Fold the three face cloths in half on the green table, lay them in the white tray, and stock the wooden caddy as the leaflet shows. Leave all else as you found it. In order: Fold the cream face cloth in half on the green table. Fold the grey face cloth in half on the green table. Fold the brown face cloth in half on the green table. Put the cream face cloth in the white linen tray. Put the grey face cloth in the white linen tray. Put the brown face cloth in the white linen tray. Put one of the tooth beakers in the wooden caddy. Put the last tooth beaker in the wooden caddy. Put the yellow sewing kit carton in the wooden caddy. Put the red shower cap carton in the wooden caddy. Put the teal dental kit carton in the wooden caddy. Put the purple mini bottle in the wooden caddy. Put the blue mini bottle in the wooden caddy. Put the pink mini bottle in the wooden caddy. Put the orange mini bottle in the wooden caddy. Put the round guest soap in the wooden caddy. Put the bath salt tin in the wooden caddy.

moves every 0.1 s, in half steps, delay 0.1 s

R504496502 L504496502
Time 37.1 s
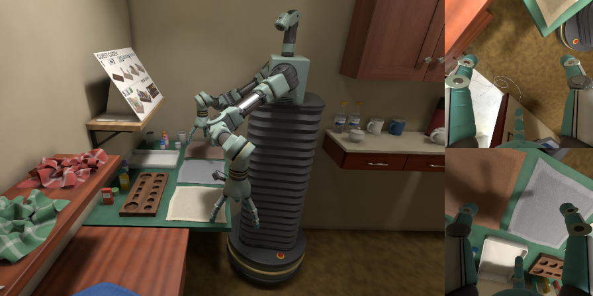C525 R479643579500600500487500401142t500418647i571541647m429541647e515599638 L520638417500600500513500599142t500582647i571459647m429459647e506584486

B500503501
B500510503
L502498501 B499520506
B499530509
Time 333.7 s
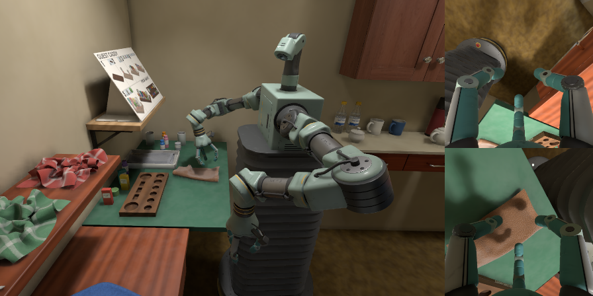C525 R491657547530595491537480409063t500460647i534520647m466520647e504603615 L524652393500600500457500410060t500538646i533481646m467481646e576563355

R569512501505482487500
R548508502502488492500
R526504502500494496500
hold
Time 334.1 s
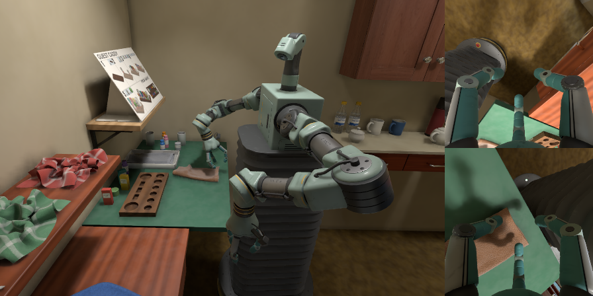C525 R504660547538592498547479414063t500460647i534520647m466520647e505605615 L524652392500600500457500410060t500538646i533481646m467481646e576563355

R504498502
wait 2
R502504501
R503512499
R501522498
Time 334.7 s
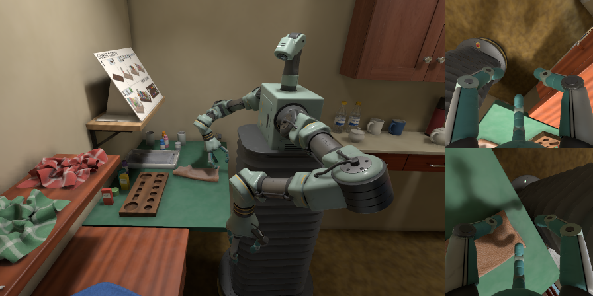C525 R505660547539592498547478414063t500460647i534520647m466520647e505605615 L524652393500600500457500410060t500538646i533481646m467481646e576563355

R501530498
R501534498
R502536496501498498500
R502530496
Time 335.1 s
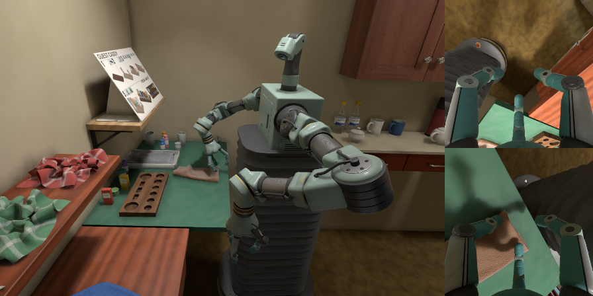C525 R505666546539592498547478414063t500460647i534520647m466520647e506610613 L524652393500600500457500410060t500538646i533481646m467481646e576563355

R501524498
R502512501
hold
hold
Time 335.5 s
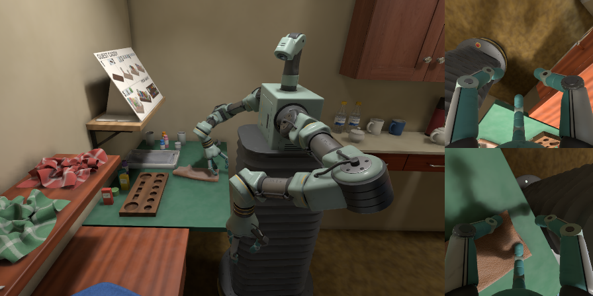C525 R505670546540592499548478415063t500460647i534520647m466520647e506612612 L524652392500600500457500410060t500538646i533481646m467481646e576563355

hold
R502500501
R502502501
R502504501
R502504501
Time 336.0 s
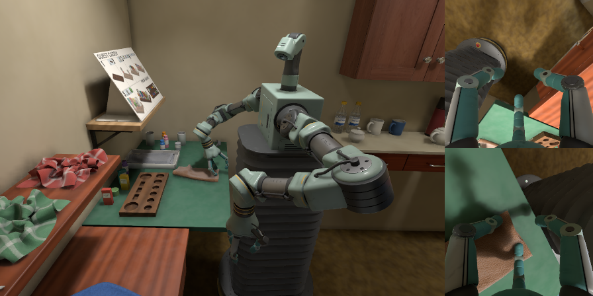C525 R505670546540592499547478415063t500460647i534520647m466520647e506612612 L524652392500600500457500410060t500538646i533481646m467481646e576563355

R502506501
R502506501
R502506501
R502504501
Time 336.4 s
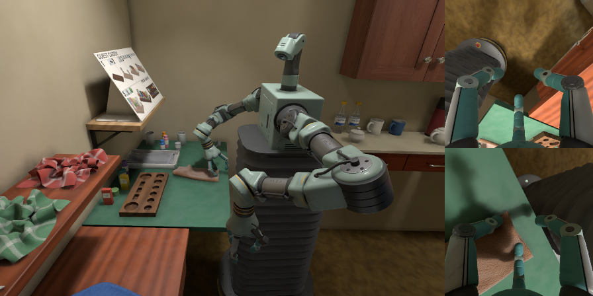C525 R505671546540592499547478415063t500460647i534520647m466520646e507613612 L524652392500600500457500410060t500538646i533481646m467481646e576563355

R501504503
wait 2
Rm498500501
R502504501t500503499i497498499m502498500
R503504499t500507499i492495499m506495499
R501504498t500512497i485491496m514491496
